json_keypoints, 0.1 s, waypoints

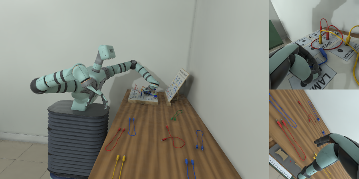R 244 -552 191, -1 -15 -99, 100 -1 -1, 81, tips 13 -10 103, 18 89 104, 3 90 105. L 537 416 30, 19 54 -82, 95 -32 0, 0, tips 15 -31 91, 17 -39 91, 6 -38 53. Base. Camera 476 -1567 543, -3 97 -23, 100 5 7
{"right": {"points": [245.5, -533.7, 310.1, 193.6, -551.0, 192.1, 294.1, -552.0, 190.9], "thumb": [12.6, -10.4, 103.3], "index": [17.8, 89.0, 104.3], "middle": [3.4, 89.6, 105.3]}, "left": {"points": [514.3, 350.6, 128.7, 546.2, 412.4, 30.5, 527.2, 418.8, 30.4], "thumb": [15.1, -30.9, 90.6], "index": [16.6, -38.6, 90.9], "middle": [5.7, -37.9, 52.6]}, "base": [0.0, 0.0, 0.000]}

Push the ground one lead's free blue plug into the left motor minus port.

{"right": {"points": [245.6, -533.8, 309.8, 193.6, -551.2, 191.8, 294.2, -552.3, 190.5]}, "left": {"points": [513.6, 345.1, 128.1, 545.6, 407.3, 30.1, 525.6, 413.8, 29.9], "thumb": [16.1, -43.0, 84.5], "index": [18.7, -29.5, 82.8], "middle": [5.7, -38.4, 51.3]}, "base": [0.5, 0.9, -0.001]}
